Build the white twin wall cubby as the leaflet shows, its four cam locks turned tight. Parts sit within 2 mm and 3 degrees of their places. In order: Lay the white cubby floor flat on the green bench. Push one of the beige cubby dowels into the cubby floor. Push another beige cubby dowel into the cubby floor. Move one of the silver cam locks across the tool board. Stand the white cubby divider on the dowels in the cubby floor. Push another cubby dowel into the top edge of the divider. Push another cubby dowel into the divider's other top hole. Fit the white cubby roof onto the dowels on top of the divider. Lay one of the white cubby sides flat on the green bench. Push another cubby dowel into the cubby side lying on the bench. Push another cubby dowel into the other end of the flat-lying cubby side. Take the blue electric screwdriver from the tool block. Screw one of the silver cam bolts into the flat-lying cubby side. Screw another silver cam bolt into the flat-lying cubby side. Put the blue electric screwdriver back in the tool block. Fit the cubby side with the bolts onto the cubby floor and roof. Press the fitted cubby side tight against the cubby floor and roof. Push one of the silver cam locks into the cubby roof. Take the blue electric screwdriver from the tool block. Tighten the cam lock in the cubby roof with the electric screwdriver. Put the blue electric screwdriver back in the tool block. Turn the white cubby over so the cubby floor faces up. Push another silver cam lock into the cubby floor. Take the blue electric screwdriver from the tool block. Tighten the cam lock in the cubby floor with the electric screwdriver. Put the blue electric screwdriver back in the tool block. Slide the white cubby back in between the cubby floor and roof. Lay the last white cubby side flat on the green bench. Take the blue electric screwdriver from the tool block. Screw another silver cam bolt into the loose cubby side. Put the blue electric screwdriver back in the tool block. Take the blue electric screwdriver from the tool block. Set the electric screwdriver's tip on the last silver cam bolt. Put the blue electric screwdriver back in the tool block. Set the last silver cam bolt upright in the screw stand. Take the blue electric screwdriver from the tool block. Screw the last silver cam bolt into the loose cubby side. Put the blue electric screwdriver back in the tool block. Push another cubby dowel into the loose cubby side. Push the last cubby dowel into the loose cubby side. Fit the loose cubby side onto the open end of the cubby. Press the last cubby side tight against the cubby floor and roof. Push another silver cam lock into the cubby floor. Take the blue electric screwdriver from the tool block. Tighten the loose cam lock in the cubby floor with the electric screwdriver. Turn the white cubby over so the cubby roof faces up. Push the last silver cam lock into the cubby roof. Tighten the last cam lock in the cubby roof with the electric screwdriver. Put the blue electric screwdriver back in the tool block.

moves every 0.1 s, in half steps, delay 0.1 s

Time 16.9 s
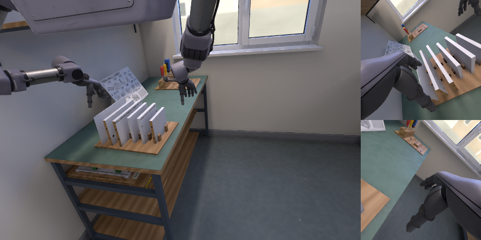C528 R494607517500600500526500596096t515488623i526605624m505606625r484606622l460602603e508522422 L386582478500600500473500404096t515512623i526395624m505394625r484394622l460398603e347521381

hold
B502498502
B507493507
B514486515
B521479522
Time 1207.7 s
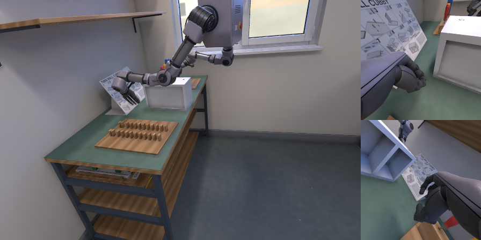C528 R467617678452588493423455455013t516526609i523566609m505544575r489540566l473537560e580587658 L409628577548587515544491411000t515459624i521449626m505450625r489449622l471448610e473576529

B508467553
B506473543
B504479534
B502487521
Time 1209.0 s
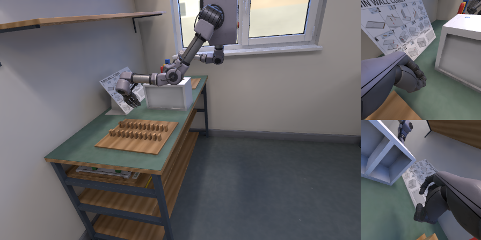C528 R456618680455588487426455449013t516526609i523566609m505544575r489540566l473537560e573586676 L412627568545587522557491418000t515459624i521449626m505450625r489449622l471448610e482576531

R531514556494536489500
R527514555493536491500
R527516555495536491500
R529516555496536490500
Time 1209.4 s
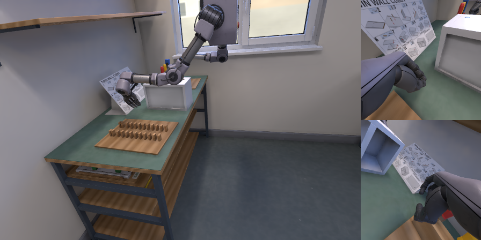C528 R463621693459591494412459474013t516526609i523566609m505544575r489540566l473537560e580583679 L412628568545587522557491419000t515459624i521449626m505450625r489449622l471448610e482576531

R529514555494536489500
R529514555494536489500
R529516555496536490500
R529516555496536490500
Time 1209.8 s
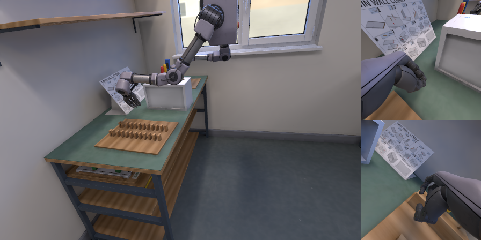C528 R469624705466594500406466499013t516526609i523566609m505544575r489540566l473537560e585582680 L412628568545587522557491419000t515459624i521449626m505450625r489449622l471448610e482576531

R529516555494536489500
R528516557494536489500
R528516557496536490500
R529516555496536490500
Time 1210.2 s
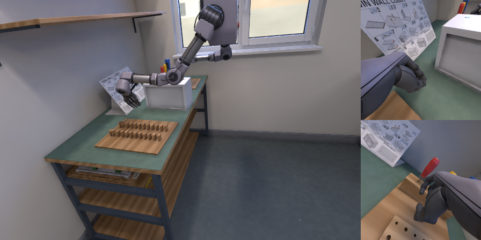C528 R476628717474597503407475526013t516526609i523566609m505544575r489540566l473537560e586580681 L412628568545587522557491419000t515459624i521449626m505450625r489449622l471448610e482576531

R529516555494538489500
R527514555494536489500
R528514557496536490500
R528514557496536490500
